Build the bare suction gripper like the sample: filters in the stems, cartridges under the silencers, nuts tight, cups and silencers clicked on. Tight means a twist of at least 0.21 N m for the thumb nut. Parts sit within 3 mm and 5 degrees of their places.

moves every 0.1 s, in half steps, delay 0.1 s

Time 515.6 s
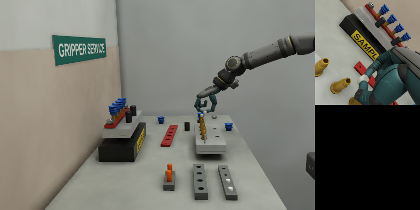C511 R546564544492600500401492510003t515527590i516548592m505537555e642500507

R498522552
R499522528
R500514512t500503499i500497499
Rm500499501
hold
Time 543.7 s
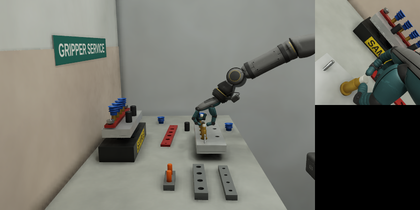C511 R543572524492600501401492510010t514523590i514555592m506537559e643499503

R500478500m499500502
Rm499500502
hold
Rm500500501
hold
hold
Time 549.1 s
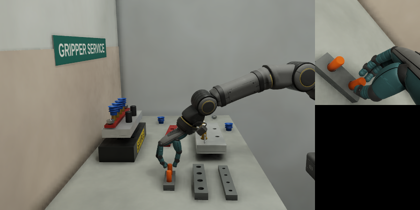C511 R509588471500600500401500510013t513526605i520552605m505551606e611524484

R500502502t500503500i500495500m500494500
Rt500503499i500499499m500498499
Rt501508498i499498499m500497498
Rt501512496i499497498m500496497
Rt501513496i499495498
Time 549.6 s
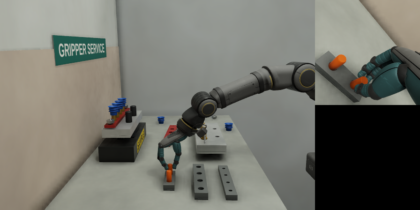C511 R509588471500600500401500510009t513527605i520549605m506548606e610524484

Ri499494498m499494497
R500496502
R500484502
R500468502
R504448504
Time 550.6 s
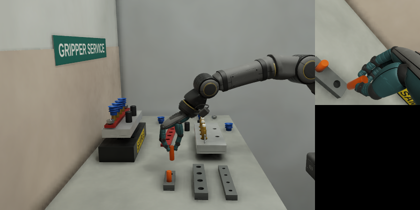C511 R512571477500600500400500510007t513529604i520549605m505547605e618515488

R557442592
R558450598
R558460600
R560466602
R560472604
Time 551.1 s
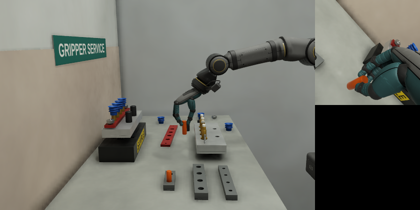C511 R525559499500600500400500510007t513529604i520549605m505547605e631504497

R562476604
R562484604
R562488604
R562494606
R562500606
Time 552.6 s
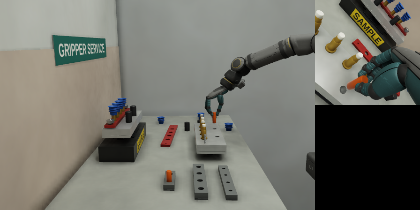C511 R560570556500600500400500510007t513529604i520549605m505547605e645500511

hold
R498500500
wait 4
R498500500
hold
hold
hold
R500500500
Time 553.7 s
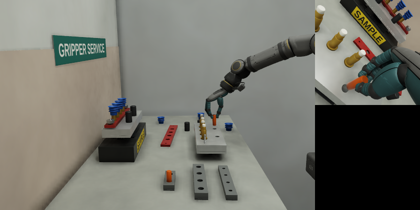C511 R559571556500600500400500510007t512529605i520549606m505547606e645500511

R500504500
R500508500
R500512500
R500512500
R500512500
R500512500
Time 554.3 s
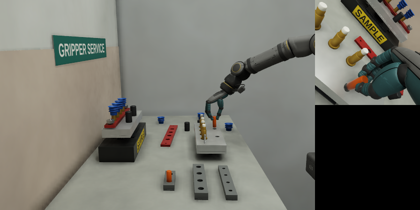C511 R560573556500600500400500510007t512529605i520549606m505547606e644500512

R500512500e504502510
R500512500
R500510502
R498510500
R498512500
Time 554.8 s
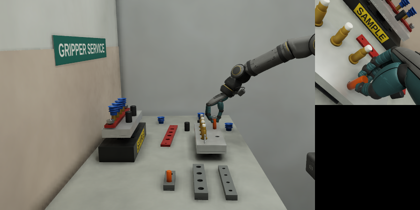C511 R560576556500600500401500510007t512529605i520549606m505547606e645501513

R498512500
R500512500
R500512500
R500512500
R500512502
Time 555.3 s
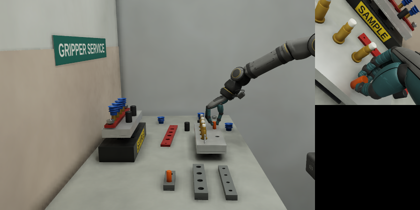C511 R560579556500600500400500510007t512529605i520549606m505547606e644501514

R500512500
R500512500
hold
hold
Rt500508497i499494498m500496498
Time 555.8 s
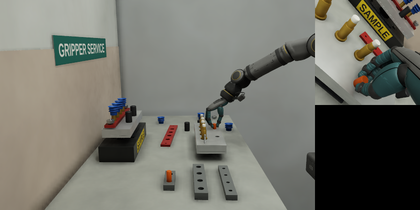C511 R560580556500600500401500510007t512529605i520549606m505547606e644502514

R498500502t500503499i500498499m500499499
Rt500499500i500501500m500501500
Rt500499500i500502500m500502500
R500500500t500499500i500502500m500502500
Rt500498500i500503500m500503500
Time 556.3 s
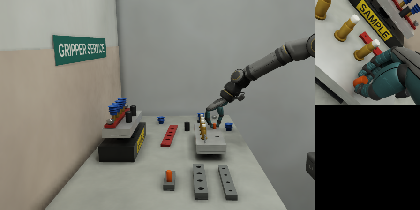C511 R559580556500600500400500510011t512526605i520551606m505549606e644502515

Rt500495500i500505500m500507500
Rt500493500i500507500m500509500
Rt501495500i500505500
Rt501498500
R500496500
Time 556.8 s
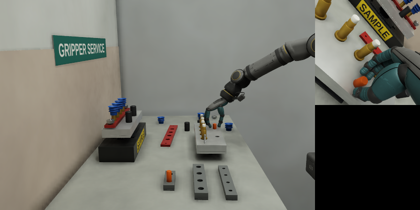C511 R560580556500600500400500510025t513520605i520558606m505558606e644502515

R500484500t500496500i500504500m501504500
R498468500
R496444496
R492424490
R483408471
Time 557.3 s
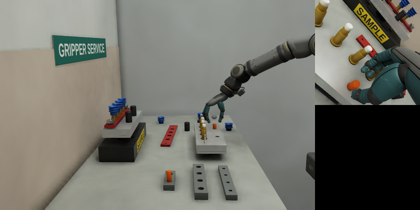C511 R559571555500600500400500510033t512517605i520562606m506562606e645500512

R474404451
R459418424
R450438404
R442462392
R440480386
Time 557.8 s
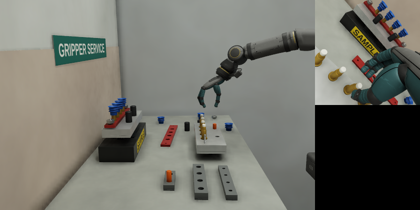C511 R550554538500600500401500510033t512516605i520562606m506562606e646498504

R438496386
R436508384
R436518386
R438524386500498502500
R440528388
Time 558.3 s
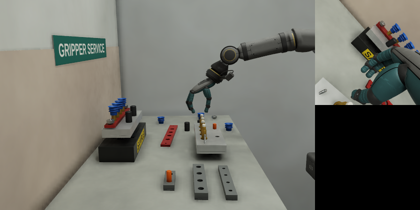C511 R536556511500600500400500510033t512516605i520562606m506562606e639500500

R440532388
R440538388
R442542390
R442544392
R444546394
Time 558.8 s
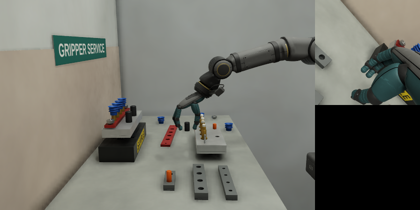C511 R522565486500600500400500509033t512516605i520562606m506562606e626507493

R444550394
R446552398
R451550410
R459546424
R472540445
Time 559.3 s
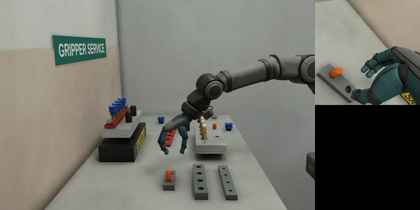C511 R510576463500600500400500509033t512516605i520562606m506562606e612522482

R481532463
R491520484
R494508494
hold
hold
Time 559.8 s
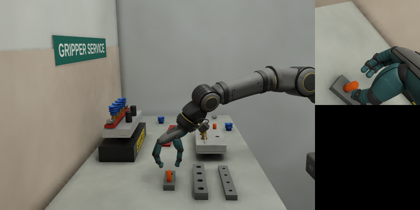C511 R507581458500600500400500509033t512516605i520562606m506562606e609527479

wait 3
R502498504
hold
R502498504
hold
hold
R500510502t500507500i500494500m500494500
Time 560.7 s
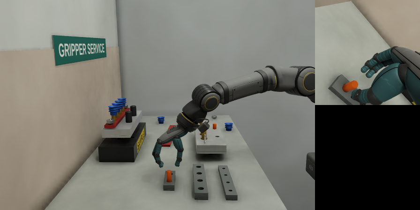C511 R508581458500600500400500509033t512516605i520562606m506562606e610527479

R500522502
R500532502t500507500i500494500m500494500
R500532502t500506500i500494500m500494500
R500526502t500505500i500494500m500494500
R500518502t500505500i500494500m500494500
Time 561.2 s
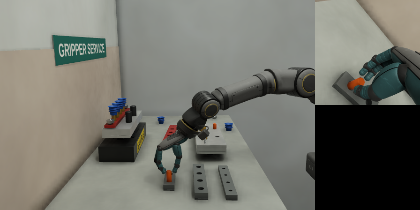C511 R507587458500600500400500509015t513526605i520553606m506553606e609528479

Rt500506500i500493500m500494500
Rt500504500i500493500m500494500
Rt500504499i500498499m500498499
Rt501508497i499497498m499497498
Rt501513495i498496497m499496497
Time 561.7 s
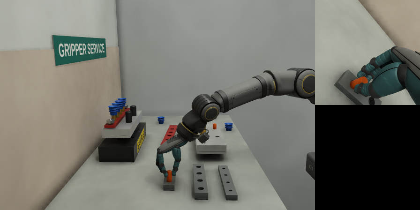C511 R507588459500600500400500509009t513528605i521549606m506549606e609528479

Rm499495497
Rt501512496i499493498m500494497
R500496500
R500482500
R502464502
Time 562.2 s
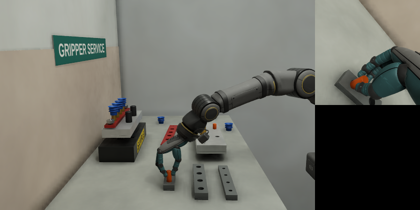C511 R507587458500600500400500509007t513529604i521549606m506549605e609528479

R504440506
R508424512
R519410529
R534404549
R549412572
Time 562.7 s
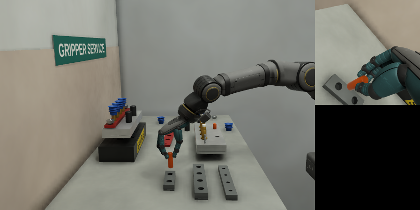C511 R510570463499600500400499509007t513529604i521549606m506549605e613520482

R561426586
R568444597
R572458603500500498500
R574474607
R574484609
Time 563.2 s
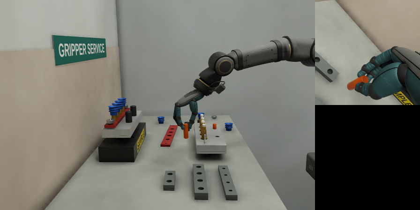C511 R526558484499600500400499509007t513529604i521549606m506549605e630504492

R574494609
R574500609
R574508609
R574514607
R572524605
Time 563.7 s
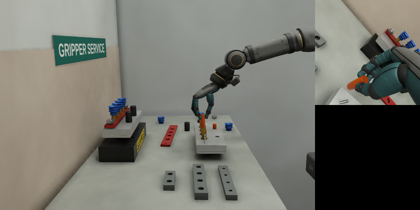C511 R543558509499600500400499509007t513529604i521549606m506549605e646497497

R570530601
R561538588i498492497
R549542572
R532544549
R519540531
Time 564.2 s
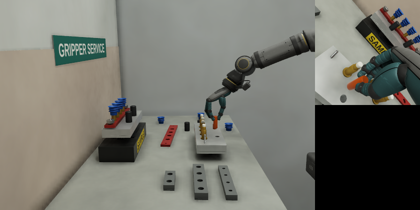C511 R556567528500600500400500509007t513529604i521549606m506549605e651496499

R507526514
hold
hold
R500500500
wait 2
R498504500
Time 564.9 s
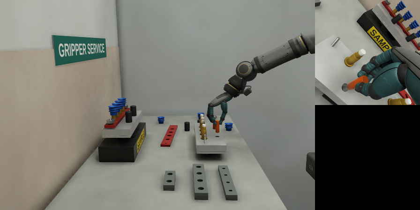C511 R557570529500600500400500509007t513529604i521549606m506549605e650496500

R498508498
R498512498
R498512500
R500512500
R500512500
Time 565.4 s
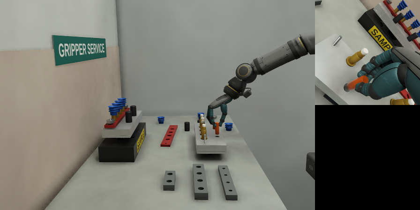C511 R557573529500600500400500509007t513529604i521549606m506549605e650496500

R500512500t502512496m499495498
R498512502
R498512502
R500512500
R500512500
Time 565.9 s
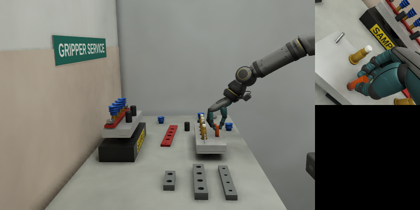C511 R557576529500600500400500509007t513529604i521548606m505549605e649497501

R500512500
R500512502
R500512502
R500514500
R500514500
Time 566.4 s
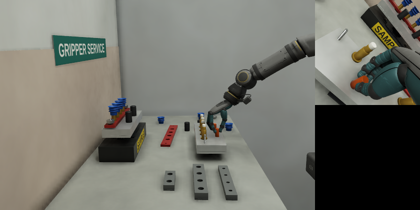C511 R557578529500600500400500509007t513529604i521548606m505549605e648497502

R500512500
R498510502
hold
R500504500
R500502500
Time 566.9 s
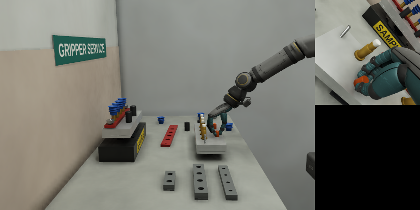C511 R557580529500600500400500509007t513529604i521548605m505549605e647497502

hold
hold
Rt501506498i499496498m500498499
R498500500t499500500i500499500m500499500
Rt500499500i500501500m500501500
Rt500499500i500502500m500502500
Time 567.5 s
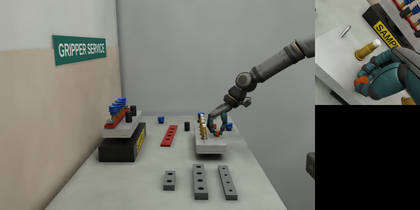C511 R557580529500600500400500509009t513527605i521549606m505549605e647497502

R500500502t500499500i500503500m500503500
R500498502t500498500i500503500m500503500
R500496502t500493500i500508500m500508500
R500492500t500494500i499507500
R500482500
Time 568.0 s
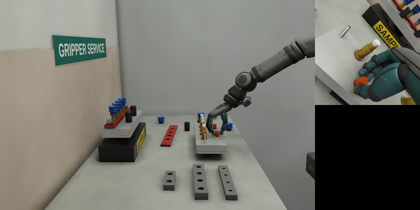C511 R557580529500600500400500509022t512522605i521556605m505556605e647497502

R500470500
R498454502
R498442502
R500432502
R500434500
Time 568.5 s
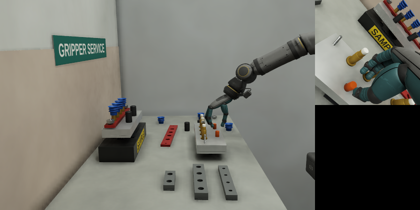C511 R557569529500600500400500509026t512520605i520558606m505558605e651496500

R500454500
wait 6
R498500500
hold
hold
hold
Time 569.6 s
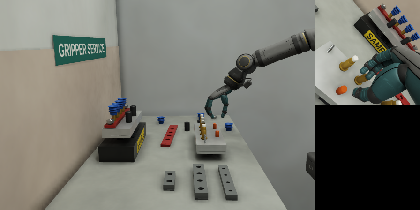C511 R557563529500600500400500509026t512520605i520558606m505558605e652496499

B502496500
B507486500
R498502504 B513471500
B519459500
B522452499
